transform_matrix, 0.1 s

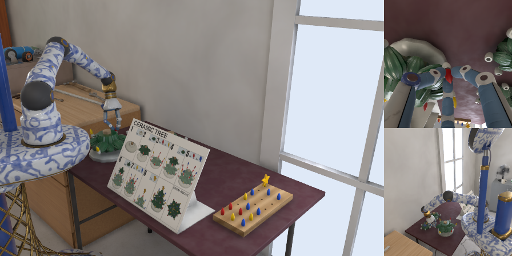R 398 350 833, 2 -34 -94, 99 -12 6, 11, tips 0 -13 147, 13 7 147, -11 6 147. Base. Camera 82 -1369 1514, 37 85 -37, 92 -39 1
matrix: 0.134 0.991 0.019 0.398 0.934 -0.119 -0.338 0.350 -0.333 0.063 -0.941 0.833; gripper: 0.011; thumb: 0.000 -0.013 0.147; index: 0.013 0.007 0.147; middle: -0.011 0.006 0.147
base: 0.000 0.000 0.000

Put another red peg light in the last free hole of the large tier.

matrix: 0.133 0.991 0.020 0.398 0.934 -0.119 -0.338 0.350 -0.333 0.064 -0.941 0.835; gripper: 0.013; thumb: 0.000 -0.015 0.147; index: 0.015 0.008 0.147; middle: -0.013 0.007 0.147
